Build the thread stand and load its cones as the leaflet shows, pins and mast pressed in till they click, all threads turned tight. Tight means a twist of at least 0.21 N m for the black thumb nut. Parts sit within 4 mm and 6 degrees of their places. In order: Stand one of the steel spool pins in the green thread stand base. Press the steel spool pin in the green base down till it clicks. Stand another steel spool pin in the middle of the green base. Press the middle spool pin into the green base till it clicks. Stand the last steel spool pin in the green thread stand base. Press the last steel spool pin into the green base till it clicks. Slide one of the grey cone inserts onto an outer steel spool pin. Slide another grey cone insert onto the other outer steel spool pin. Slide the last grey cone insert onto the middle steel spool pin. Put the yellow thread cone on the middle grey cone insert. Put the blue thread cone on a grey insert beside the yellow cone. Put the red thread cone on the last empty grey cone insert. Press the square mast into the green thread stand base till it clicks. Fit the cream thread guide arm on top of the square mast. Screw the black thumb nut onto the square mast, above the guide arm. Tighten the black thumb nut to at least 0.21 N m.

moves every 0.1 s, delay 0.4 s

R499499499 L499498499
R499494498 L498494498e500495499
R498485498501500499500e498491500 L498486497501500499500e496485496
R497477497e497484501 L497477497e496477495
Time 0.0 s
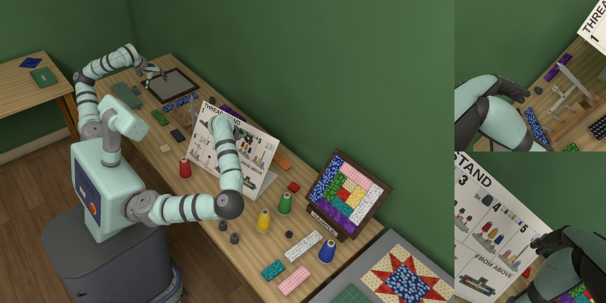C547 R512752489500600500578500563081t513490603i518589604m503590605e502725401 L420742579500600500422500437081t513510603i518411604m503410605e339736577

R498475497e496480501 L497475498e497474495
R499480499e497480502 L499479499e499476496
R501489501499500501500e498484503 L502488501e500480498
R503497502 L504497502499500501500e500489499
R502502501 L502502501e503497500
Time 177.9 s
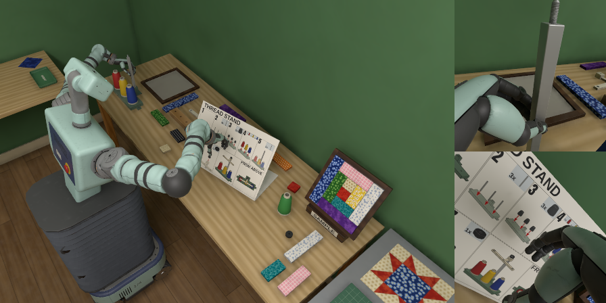C547 R490773506500600500578500563058t512504605i520575605m505574606e461720417 L364793672547565440421501439007t514470604i520450605m505451605e304772616

R519504480500506500500t501505500i500496500m501496500 L499496500t501486495i499507498m500507497
R528506471501509500500i500496500 L497493501t500501500i499499500m501500500
R533507466501511500500t500503500i500499500m500498499 L494489505i499499500m501499500
R536508463500512500500t500508500i500496500m500495499 L489479512t500501499i499498499m500498499
R537508463499512499500t500502500i500499500m500498500 L485470517501500501500t500501499i499498499m499498499
R537508463499512499500t500499500m500501500 L490459511503500503500t500506500i499494500m500494500
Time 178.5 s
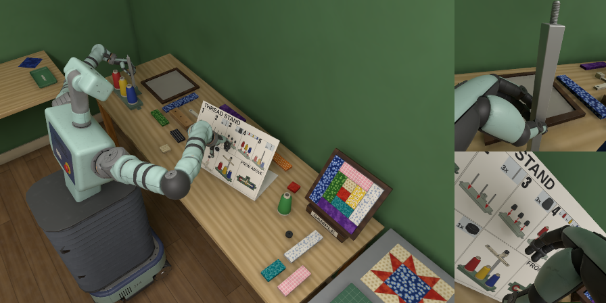C547 R495775500500600500581500558053t513506605i520572605m506572606e459721413 L364792673547565440421501439009t514471604i522450605m505450606e304771616

R537509463500512500500m500502500 L496449503505499505500t500511501i500489501m500489501e502477504
R536511463500512500500 L499444498506499505500t499515501i500485501m500485501
R535513464500512499500 L503444496506499505500t499514500i500487500m500487500
R534517466500512499500 L514453491507499506500t499509500
R534520467500512499500 L527466485508499507500i500497500
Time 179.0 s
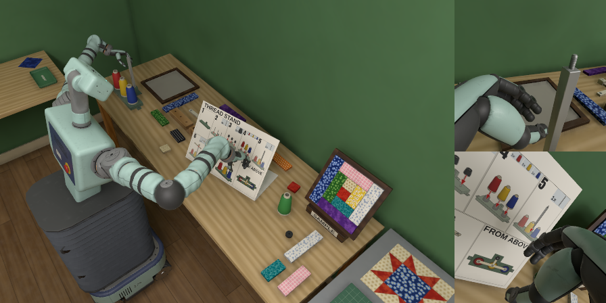C547 R516780481500600500592500539047t513510605i520570605m506569605e456724408 L359777679545567442421500439018t514476604i520445605m505445605e309759620

R533523468499512499500 L538489480508499506500
R533525468499512499500e514503516 L544509478507500505500
R532526469500512499500e515502519 L545520477506500505500
R532525470500512499500e517507521 L544523477505499504500
R531525469500513499500 L544523477505499504500
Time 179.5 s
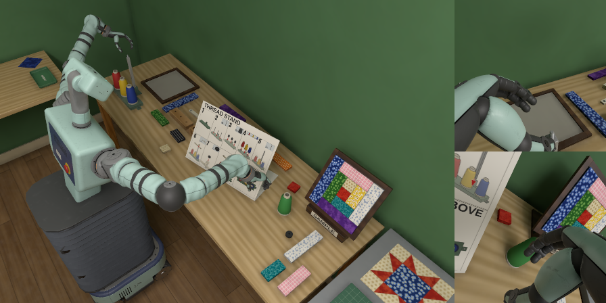C547 R535789462499600500599500517049t513509605i520570605m506570605e459726410 L367754675538580453422500437048t513491604i520430605m506430605e308752621

R531526469500512500500 L545523477506500504500
R530524472500511500500 L545522477506500504500
R526521475500510499500 L544523477505499504500
R519516481499508499500 L544522478506499504500
R512511488499505499500 L544522478506500504500
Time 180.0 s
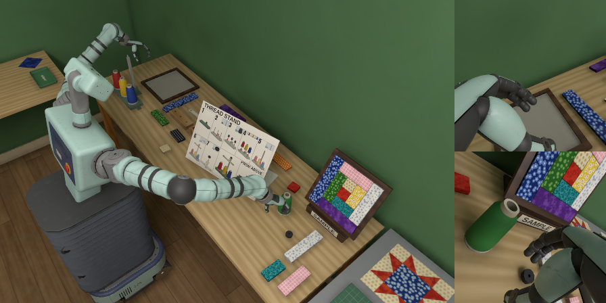C547 R553804444499600500600501494049t513509605i520570605m506570605e467731421 L392765663529588463423499436048t512491604i520430606m506430605e313760621

R506505495 L543522478506500504500
R501500499500501499500 L543522478506499504500
L543522477506499504500e541513494
L543522477505499505500e543512491
L544522478505499505500e544509489
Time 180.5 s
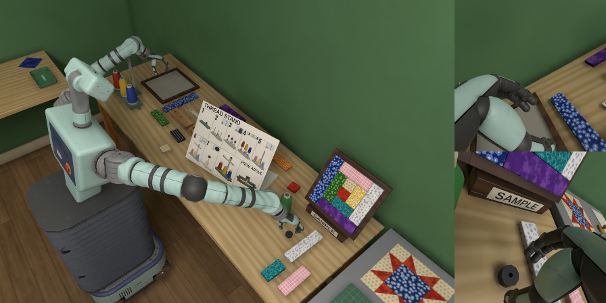C547 R564814434499600500598501480049t513509605i520570605m506570605e473741429 L417779652522594473424499436048t512491604i520430606m506430605e327766621

L544522478506499504500e544507486
L543522478506500504500
R498498500 L543522478506500504500
L543522479506499504500
L543522479506499505500
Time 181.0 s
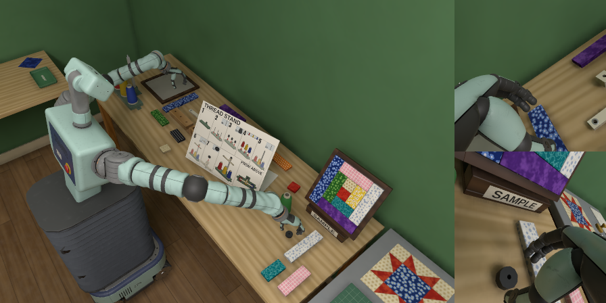C547 R564814434500600500598500479049t513509605i520570605m506570605e473741429 L441792640513598483425499434048t512491604i520430606m506430605e350771616

L540521480506499504500
L535519482506499503500
L526514486504499503500
L517508491503500502500
L507503496
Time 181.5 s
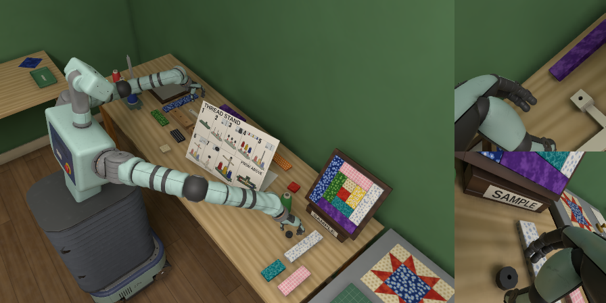C547 R564814434500600500598500479049t513509605i520570605m506570605e473741429 L465804628504600494425499434048t512491604i520430606m506430605e375771603

hold
hold
L497499500
hold
L497499500
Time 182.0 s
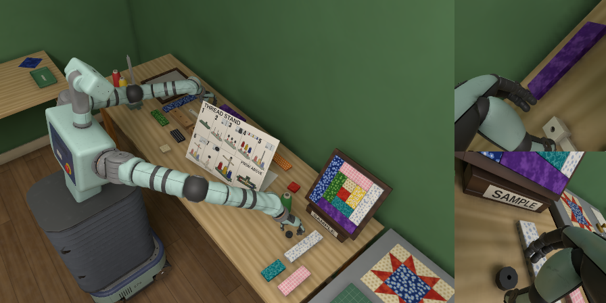C547 R565814434500600500598500479049t513509605i520570605m506570605e473741429 L477810623499600500426500433048t512491604i520430606m506430605e385767594

R498497500
hold
L497498500
hold
hold
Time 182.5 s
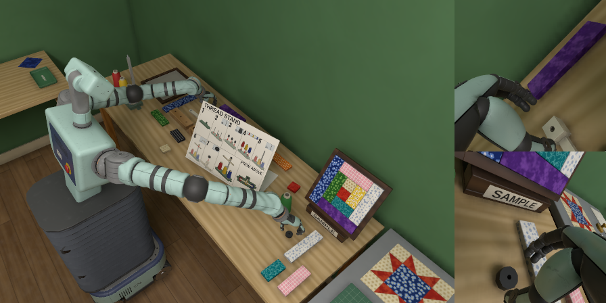C547 R564814434500600500598500479049t513509605i520570605m506570605e473741429 L476811623500600500426500433048t512491604i520430606m506430605e385768594

L497509499t500494500i500504500m500505500
L496520499
L497522499i500505500m500505500
L497517499t501488498i500506499m500506498
L497509499t500499500i500502500m500501500
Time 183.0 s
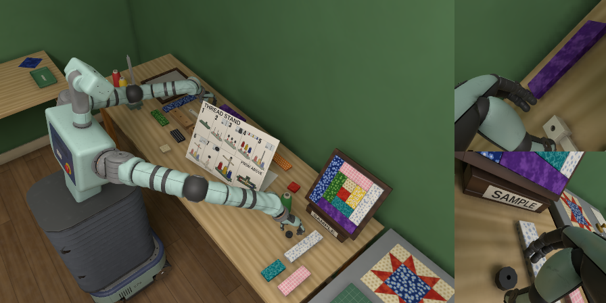C547 R564814433500600500598500479049t513509605i520570605m506570605e473741429 L476812623500600500426500433047t513490605i520431606m506431605e385768594

R497497501 L498502499
Lt500505501
Lt500505501
Lt500503501i500501500m500501500
Lt500496500i500506500m500505500
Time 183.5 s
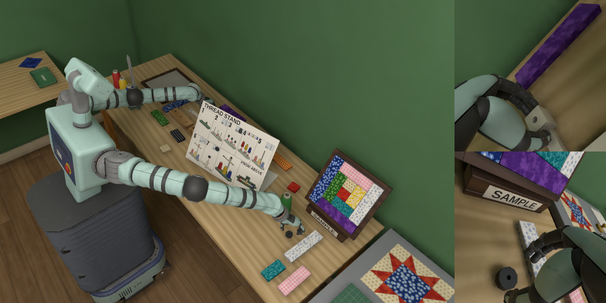C547 R564814434500600500598500479049t513509605i520570605m506570605e473741429 L476820623500600500426500433033t513482604i520437605m506437605e385771592

hold
Lt500495500i500506500m500505500
Lt500495500i500506500m500505500
Lt500495500i500504500m500505500
Lt500495500i500501500m500501500
Lt500496499i499504499m500502499
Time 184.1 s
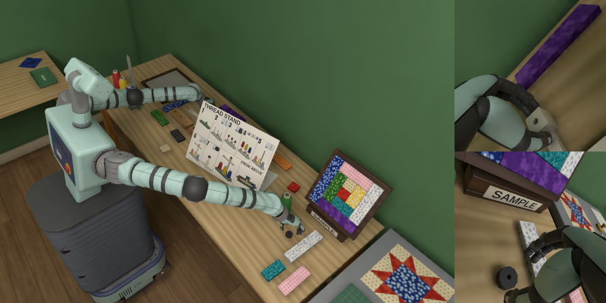C547 R564814434500600500598500479049t513509605i520570605m506570605e473741429 L476820623500600500426500433028t513482605i520441606m506440605e385771592

Lt501488497i499508498m499506498
Lt502481494i499512496m499510496
Lt502479493i499512496
Li498512496m500510496
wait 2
L496488500
L492476501
L481468503
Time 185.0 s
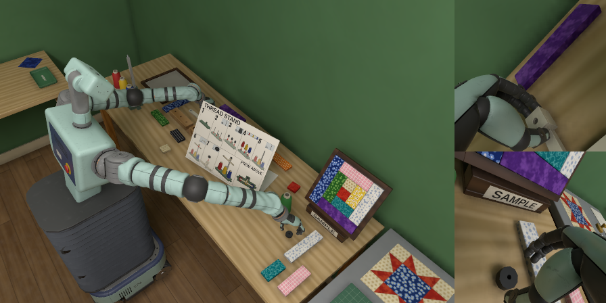C547 R564814434500600500598500479049t513509605i520570605m506570605e473741429 L476820623500600500426500433021t513478604i520445605m506444605e385771592

L468464506e470502529
R497497500 L459463508
L456463509499501500500
L457464509
L457464509499501501500
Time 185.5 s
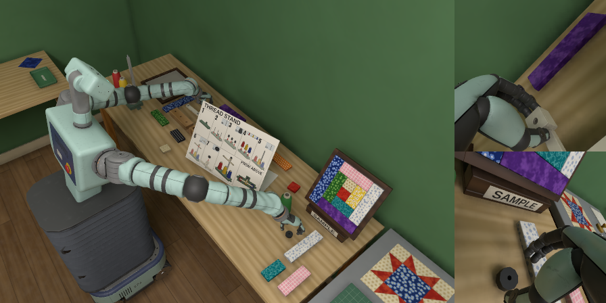C547 R564814434500600500598500479049t513509605i520570605m506570605e473741429 L469808624500600501426501433021t512478604i520445605m506445605e376772601

L457463510
L457463510
L456463509
L456463509499501501500
L457463510
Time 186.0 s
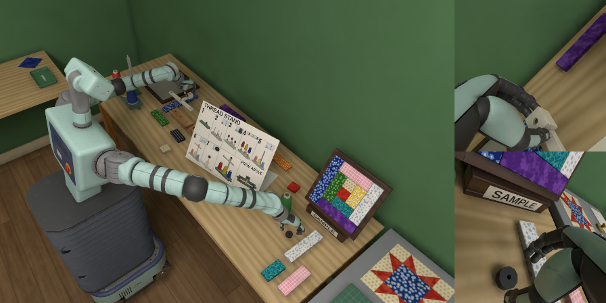C547 R564814434500600500598500479049t513509605i520570605m506570605e473741429 L446789629501600500425501434021t512478604i520445605m506445605e357770614

L457464510
L456465511500501500500
L455466513
L455469518499501501500
L454474523
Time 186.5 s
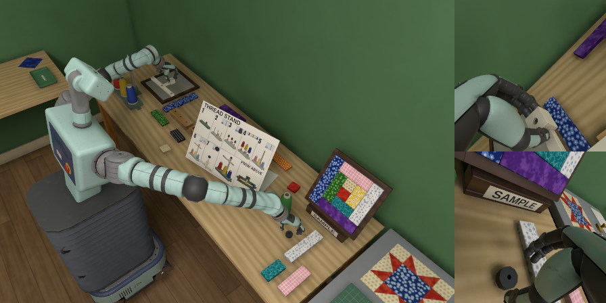C547 R564814434500600500598500479049t513509605i520570605m506570605e473741429 L423770634500600500424500435021t512478604i520445605m506445605e338760622

L454480527
L455484530499501500500e470495496
L456486532500501500500e476496496
L456488533e477495495
L457488532e481496495
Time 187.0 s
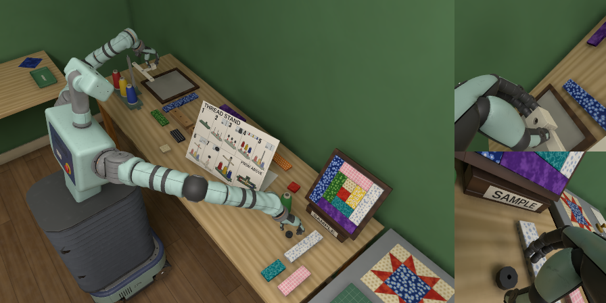C547 R564814434500600500598500479049t513509605i520570605m506570605e473741429 L399756645500600500423500436021t512478604i520445605m506445605e318751623

L457487532e487496496
L459489530500501501500e491497497
L463492527e494497498
L475501518e497503499
L486508509
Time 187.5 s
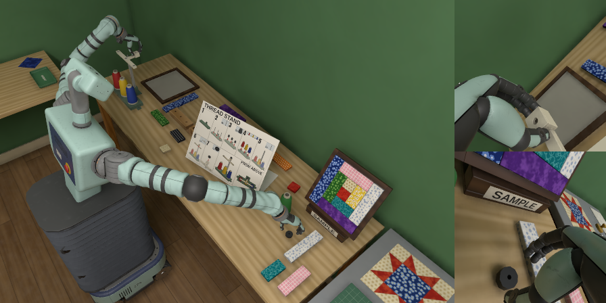C547 R564813434500600500598500479049t513509605i520570605m506570605e473741429 L376749663501600500422500437021t512478604i520445605m506445605e305748620

L494507503
hold
hold
hold
hold
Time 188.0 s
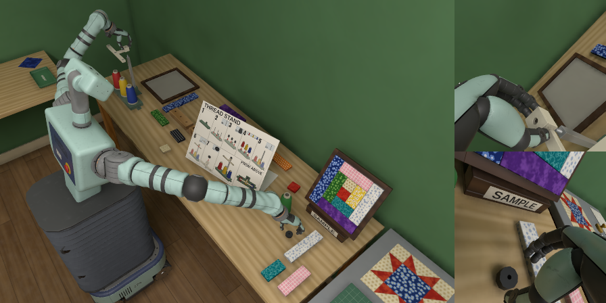C547 R564813434500600500598500479049t513509605i520570605m506570605e473741429 L364750672500600499421500438021t512478604i520445605m506445605e302749619

hold
hold
L500498499
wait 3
L499510500500499500500
L499521500500497501500
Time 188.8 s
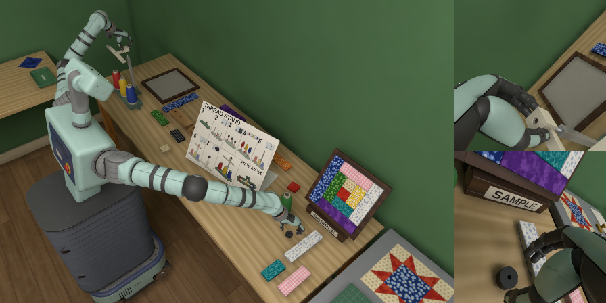C547 R564813434500600500598500479049t513509605i520570605m506570605e473741429 L365750672500600500422500438021t512478604i520445605m506445605e302749619

L499521499
L499516499500499501500
L499508499
hold
L499499499
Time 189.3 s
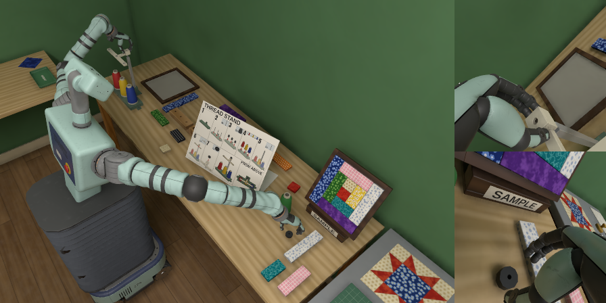C547 R564814434500600500598500479049t513509605i520570605m506570605e473741429 L365757672499600499423499436021t512478604i520445605m506445605e300753618

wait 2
L499501499
L499503499
L499504499
L499504499
L499504500
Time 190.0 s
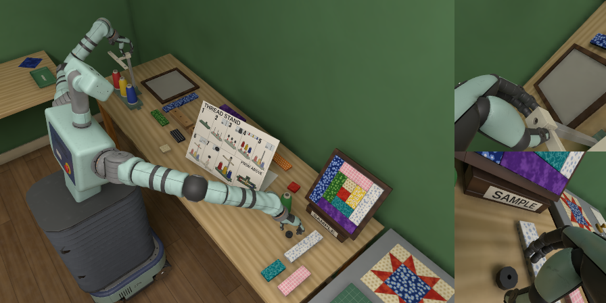C547 R564813434500600500598500479049t513509605i520570605m506570605e473741429 L365760672498600500424498436021t512478604i520445605m506445605e300755618

L499504500
L499504499
L499505499
hold
hold
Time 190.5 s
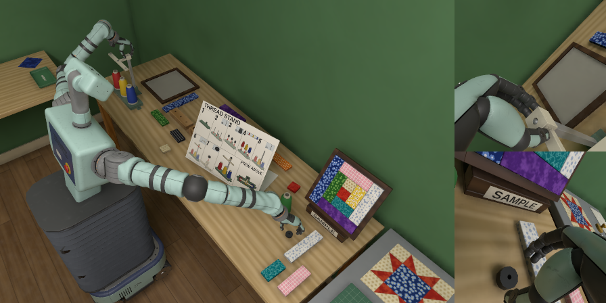C547 R564813434500600500598500479049t513509605i520570605m506570605e473741429 L365763672498600500424498436021t512478604i520445605m506445605e300757618

R499508501t500503500i500497500m500497500 Lt502485496i499508498m499507498
R499517502i500499500m500498500 Lt500496499i500502499m500502499
R499519500t500509499i500496499m500496499 L499498500t500501500i500499500m500499500
R499515500t500501500i500499500m500499500 Lt500501500i500499500m500499500
R499507500t500507499i500496500m500496500 L499497499t500501500i500498500m500498500
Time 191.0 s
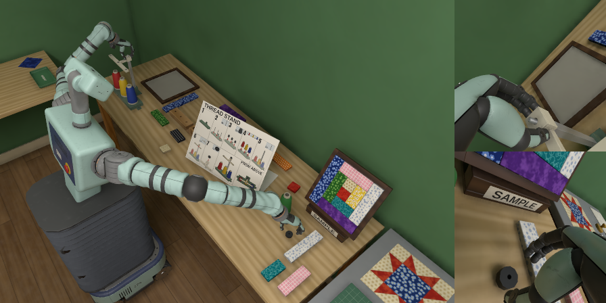C547 R564814434500600500598500479049t513509605i520570605m506570605e473742430 L365765672498600500424498436021t512478604i520445605m506445605e299758617

R498501500t500498500i500500501m500500501 L498495499t500502500i500497500m500497500
L498487499t500505500i500493500m500494500
Ri500501500 L499480499t501508500i500492500m500492500
L499478499t501505500
L499479499e507490503
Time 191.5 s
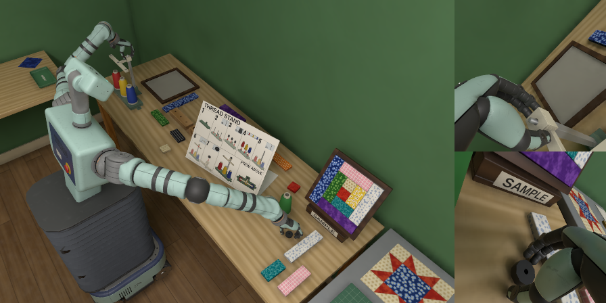C547 R564822434500600500598500479038t513515604i520566605m506565605e474747432 L365764672498600499424498436026t512481605i520443605m506443605e299757617

Rt500499500 L499487499e507496503
L499495499
hold
hold
Rt500505500i500495500m500494500
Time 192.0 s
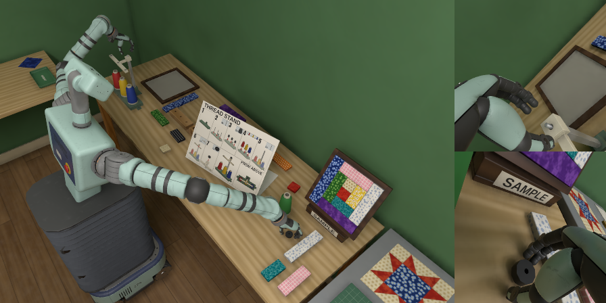C547 R564822434500600500598500479041t513513604i520566605m506566606e474747431 L365755672498600500424498436040t513487605i520435605m506434605e301751619

hold
Rt500505500i500495500m500494500
Rt500504500i500495500m500494500
Rt500504500i500494500m500494500
Ri500494500m500494500
Rt500504500i500494500m500494500
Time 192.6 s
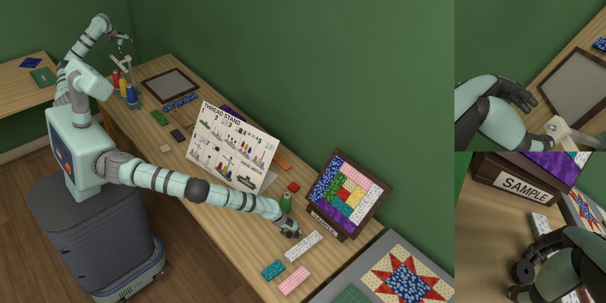C547 R564822434500600500598500479034t513516604i520562605m506561606e474747431 L365755672498600500424498436041t513487605i520435605m506434605e301751619

Rt500499500i500494500m500500499
Rt500503499i500498499m500498498
Rt500508498i500498499m500496498
Rt501512498i499498499m499495499
Rt501509499m499496499
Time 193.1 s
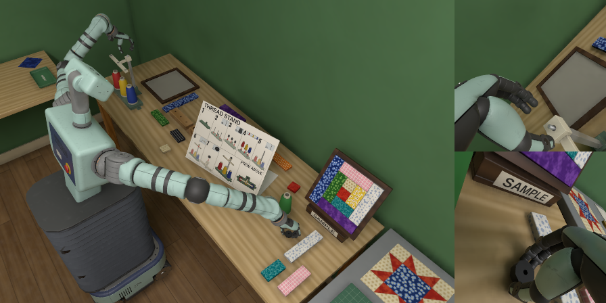C547 R564822434500600500598500479024t513518605i520555606m506555606e474747431 L365755672498600500424498436041t513487605i520435605m506434605e301751619

Ri499496499
hold
hold
hold
R497487501 L506493491
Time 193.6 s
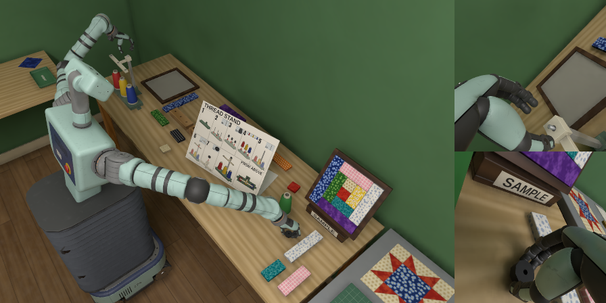C547 R564822434500600500598500479023t513519604i520555606m505554605e474747431 L365755672498600499424498436041t513487605i520435605m506434605e301751619

R494476505500498500500 L513488482
R482473513500495500500 L513487481
R468476523500492500500 L510489484
R461477530500489500500t500509498m500495499 L505493491
R459478533500488501500t500510497i500495498m500495498
